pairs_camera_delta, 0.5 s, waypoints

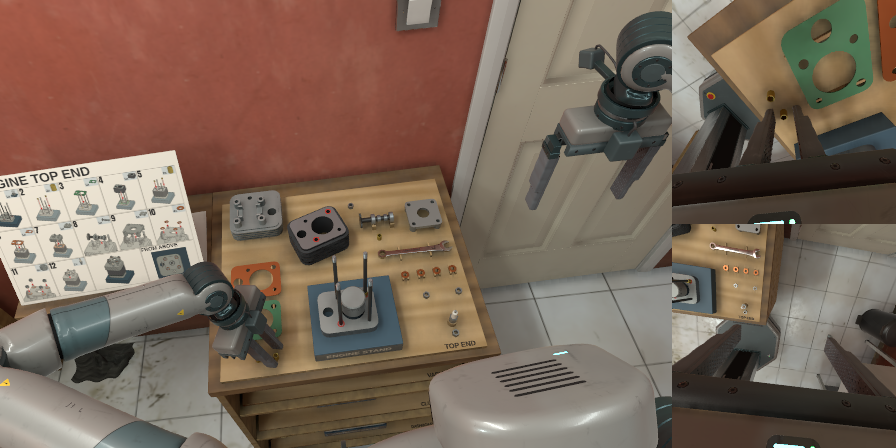R 376 -47 797, 4 59 81, 99 -12 4, 128. L -128 264 1034, 34 61 72, 22 -79 56, 28. Base. Camera 1017, -4 -59 -81

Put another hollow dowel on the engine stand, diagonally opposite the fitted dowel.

R: position x=+0 y=+0 z=+0 | L: position x=+0 y=+2 z=+3 rotation rx=-0.1 ry=+0.0 rz=+0.0 grip=-24 | base forward=+0 left=+0 turn_left=+0.0
